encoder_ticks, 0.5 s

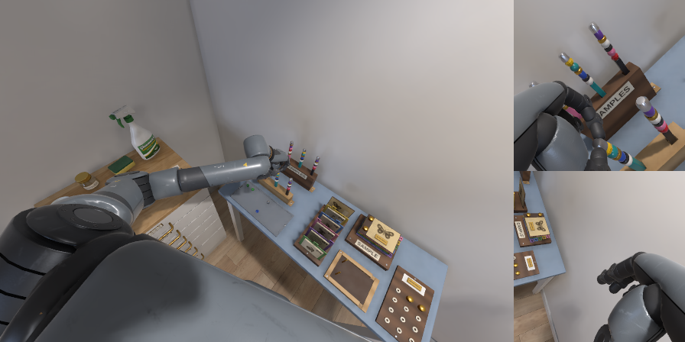R joints 62 138 -79 68 -43 86 112, 253 -681 1361, -26 -12 -96, 93 24 -28, 96, tips 17 -13 122, 29 106 123, 6 107 125, -18 107 121. L joints 27 45 -50 105 31 -53 30, 573 116 956, 1 1 -100, -88 48 0, 2, tips 18 -33 107, 25 -57 108, 6 -44 63, -13 -42 57. Torso joints 812. Base. Head 22 53. Camera 119 27 1559, 56 22 -80, 37 -93 0
2750,3620,1150,2820,1559,3030,3323,96,17,-13,122,29,106,123,6,107,125,-18,107,121,2355,2561,1477,3241,2398,1443,2391,2,18,-33,107,25,-57,108,6,-44,63,-13,-42,57,812,0,0,2048,2297,2649

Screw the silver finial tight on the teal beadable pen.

2750,3620,1151,2820,1559,3030,3324,96,17,-13,122,29,106,124,6,107,125,-18,107,121,2374,2580,1467,3235,2468,1474,2311,1,19,-43,102,24,-47,102,6,-45,63,-13,-42,56,812,0,0,2048,2296,2649
